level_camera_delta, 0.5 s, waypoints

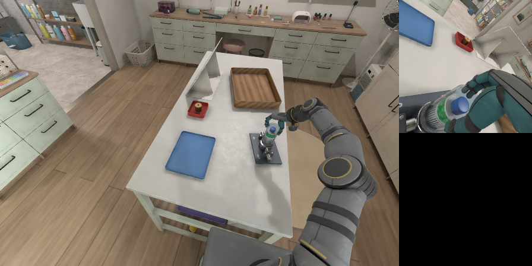R 345 602 569, 0 100 0, -59 0 81, 52, tips 13 5 105, 18 69 105, 4 69 105. Base. Head 16 48. Camera 1555, 0 74 67, 100 0 0

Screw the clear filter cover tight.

R501503498500635500485t503523498i500488499m500491498 B500500500
